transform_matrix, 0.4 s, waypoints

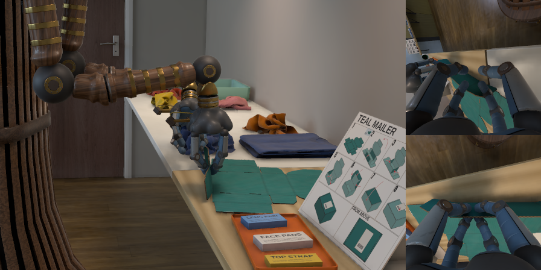R 546 -83 863, 8 1 -100, 61 79 6, 8, tips 0 -20 177, 18 -2 177, 2 7 178, -8 -3 178. L 446 135 875, 12 -73 -67, -75 38 -55, 40, tips 0 29 178, 30 0 179, 0 -30 179, -30 0 179. Base. Camera 738 -1822 1323, -12 97 -20, 99 13 3
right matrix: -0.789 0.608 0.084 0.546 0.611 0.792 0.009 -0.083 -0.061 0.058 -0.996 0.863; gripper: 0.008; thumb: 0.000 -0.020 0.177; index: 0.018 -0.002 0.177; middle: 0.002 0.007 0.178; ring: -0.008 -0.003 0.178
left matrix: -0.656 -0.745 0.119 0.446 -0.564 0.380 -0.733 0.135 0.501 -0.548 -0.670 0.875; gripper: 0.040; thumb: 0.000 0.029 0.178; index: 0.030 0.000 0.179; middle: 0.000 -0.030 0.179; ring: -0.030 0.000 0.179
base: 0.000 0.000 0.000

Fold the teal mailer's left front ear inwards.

right matrix: -0.790 0.607 0.085 0.546 0.610 0.792 0.009 -0.083 -0.062 0.059 -0.996 0.862; gripper: 0.000; thumb: 0.000 -0.012 0.172; index: 0.005 0.000 0.169; middle: 0.000 -0.011 0.167; ring: 0.009 0.000 0.167
left matrix: -0.650 -0.750 0.120 0.512 -0.595 0.405 -0.694 0.135 0.473 -0.522 -0.710 0.873; thumb: 0.000 0.030 0.179
